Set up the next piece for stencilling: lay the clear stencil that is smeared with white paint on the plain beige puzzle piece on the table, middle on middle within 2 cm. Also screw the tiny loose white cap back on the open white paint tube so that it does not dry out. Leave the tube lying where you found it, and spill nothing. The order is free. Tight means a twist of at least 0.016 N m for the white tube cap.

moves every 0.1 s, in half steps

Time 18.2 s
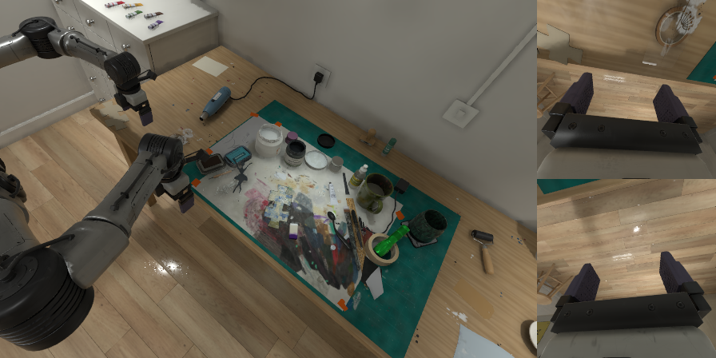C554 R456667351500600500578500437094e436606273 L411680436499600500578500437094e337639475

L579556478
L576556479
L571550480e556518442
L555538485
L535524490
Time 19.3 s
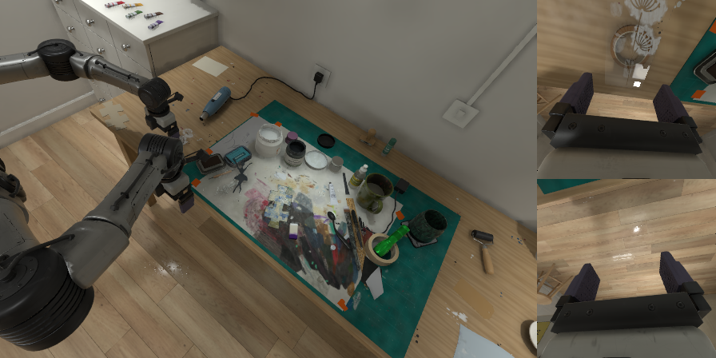C554 R456667351500600500578500437094e436606273 L430694431500600500578500437094e353647458

L515528518
L520536525
L520542525
L519540520
L511534513
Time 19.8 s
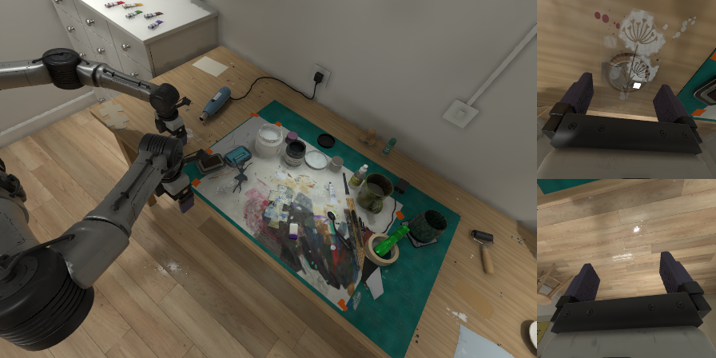C554 R456667351500600500578500437094e436606273 L435704437500600500578500437094e355652454

L506528506
L503520502
L502510501
L500504500
hold
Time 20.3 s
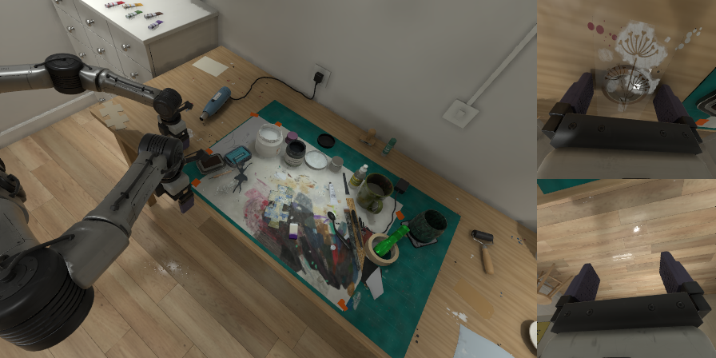C554 R456667351500600500578500437094e436606273 L436708437500600500578500437094e356654452

hold
L499500502500500500497
hold
L500500500
hold
L500500500500500500497
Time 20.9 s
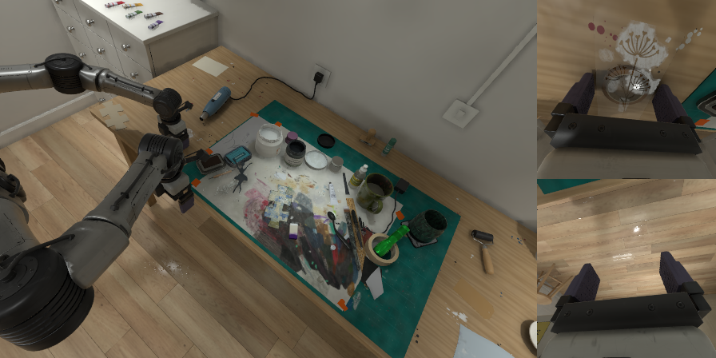C554 R456667351500600500578500437094e436606273 L436708437500600500578500437091e356655452

L500500500
L500500500500500500497
hold
L500500500500500500497
hold
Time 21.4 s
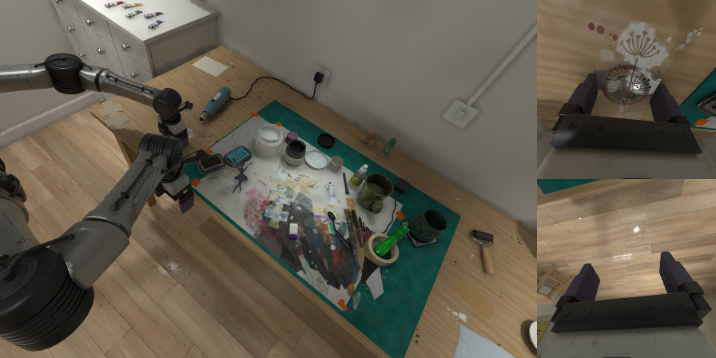C554 R456667351500600500578500437094e436606273 L436708437500600500578500437082e356655452

L500500500500500500497
hold
hold
hold
L500490500
L498480499
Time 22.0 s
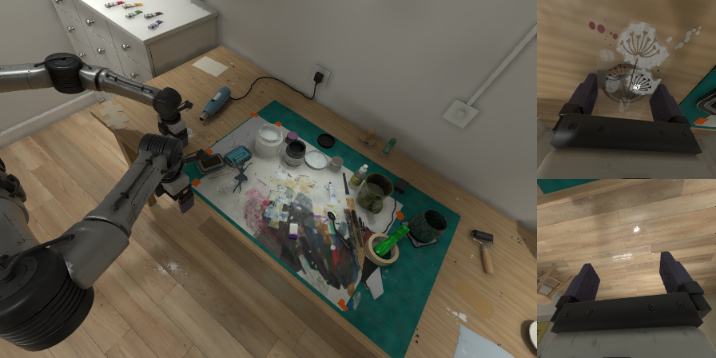C554 R456667351500600500578500437094e436606273 L436707437500600500578500437081e356654452

L494468503500496500500
L483460509500490500500
L463468516500478500500e470480545
L441482524500468500500e456484562
L426492529500460500500
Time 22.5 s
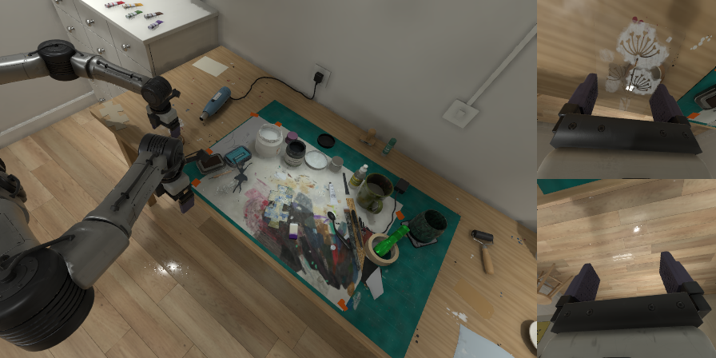C554 R456667351500600500578500437094e436606273 L426699441501600500588500453081e349650462

L420496531499454502500
L419500532499452502500
L419500532500452500500
L418500531500452500500
L418500531499452502500e427498548
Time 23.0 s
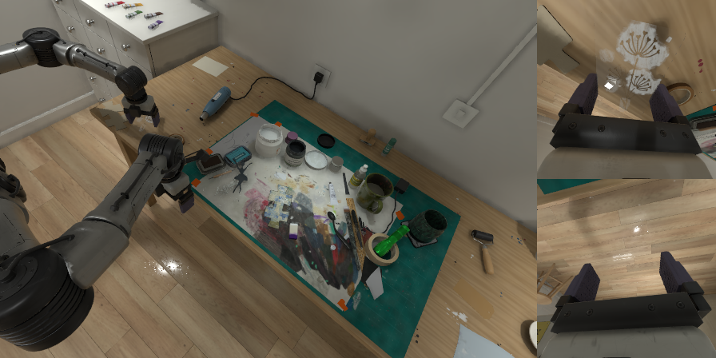C554 R456667351500600500578500437094e436606273 L405699450501600501600499496081e330651479

L418502534499452502500e424496544
L418500534499452502500
L419500532499452502500
L419500532500452500500
L422500532500454500500
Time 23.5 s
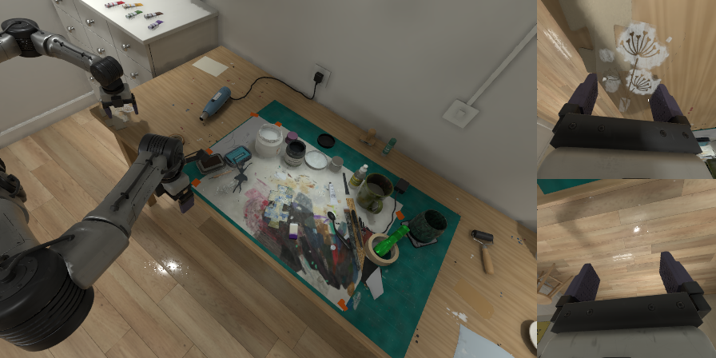C554 R456667351500600500578500437094e436606273 L383699460501600500592499540081e309651490

L429500528499458502500
L447500520499470502500
L468500512500482500500
L485500505500490500500
hold
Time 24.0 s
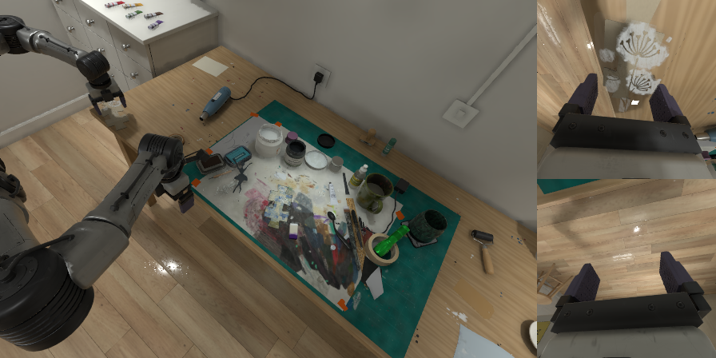C554 R456667351500600500578500437094e436606273 L372698464500600500581500558081e296651493

hold
hold
L498506503
L495514504e495498502
L491526508
L490532510
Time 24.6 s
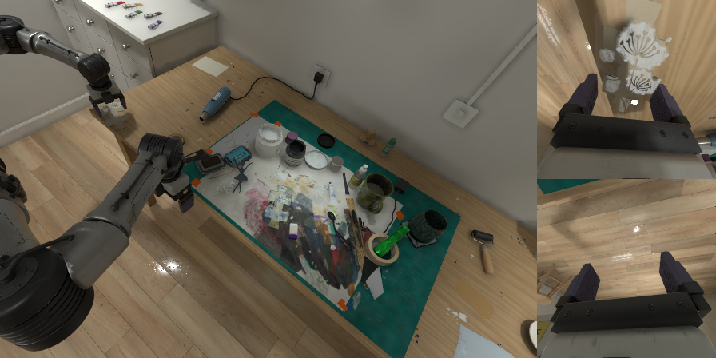C554 R456667351500600500578500437094e436606273 L372701465500600500581500558081e295652494

L491534511
L495530509
L497522505
L497516501
L500510500
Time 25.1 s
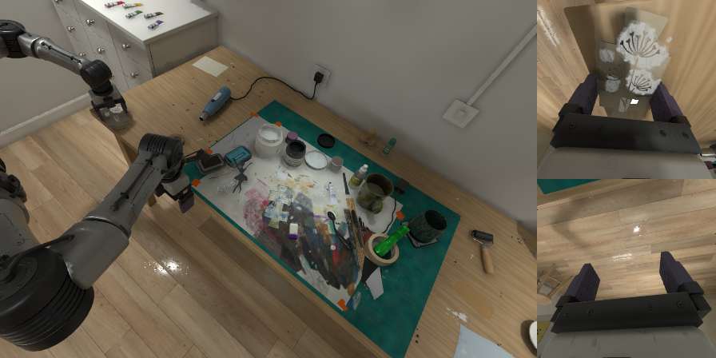C554 R456667351500600500578500437094e436606273 L370709467500600500581500558081e293656494

L500508500
hold
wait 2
L500500500500500500513
hold
hold
